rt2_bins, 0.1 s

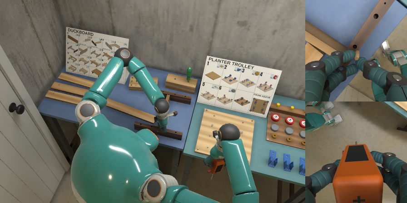R 267 -301 369, -2 0 -100, 89 -46 -2, 35, tips 0 -25 144, 12 27 146, -12 28 146. L 342 82 102, 9 4 -100, -47 -88 -8, 0, tips 0 8 145, 12 -9 147, -12 -3 145. Base. Camera -256 -487 1483, 40 43 -81, 73 -69 -1

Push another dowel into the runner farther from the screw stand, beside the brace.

0 128 128 128 128 128 128 214 128 128 128 128 128 128 128 128 128 130 128 126 128 128 128 255 128 128 128 128 128 128 128 128 128 128 128 128
